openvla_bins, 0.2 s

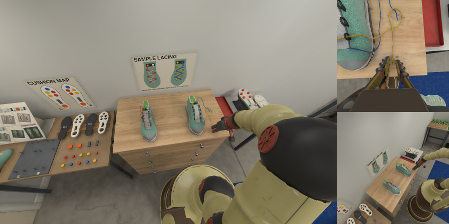R 318 114 838, -5 29 96, 99 -12 9, 18. Camera 1731, 0 -58 -81

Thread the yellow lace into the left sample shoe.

126 117 133 98 131 126 35
